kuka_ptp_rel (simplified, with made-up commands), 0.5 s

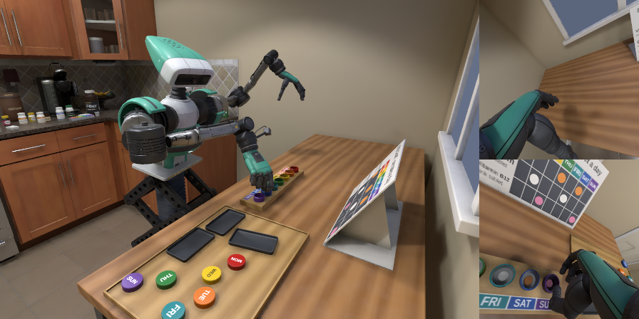R joints 103 47 -92 118 63 -94 98, 489 -136 63, -11 6 -99, 88 -46 -12, 13, tips 18 27 106, 17 67 108, 6 43 74, -10 40 66, -21 39 59. L joints 124 85 -72 112 78 -104 45, 430 421 309, 1 0 -100, -91 -42 -1, 96, tips 15 12 123, 21 -106 124, 4 -106 125, -13 -107 122, -28 -104 102. Torso joints 207. Base. Camera 776 -893 464, -41 85 -34, 90 43 0

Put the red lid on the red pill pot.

R: PTP_REL {A1 0.06, A2 -0.02, A3 0.12, A4 -0.02, A5 0.12, A6 -0.12, A7 -0.06}
R: GRIP(26.2)
R: SET_thumb({thumb_x 0.1, thumb_y -12.1, thumb_z 14.1})
R: SET_index({index_x -1.9, index_y 15.1, index_z 15.1})
R: SET_middle({middle_x -1.0, middle_y 3.8, middle_z 21.3})
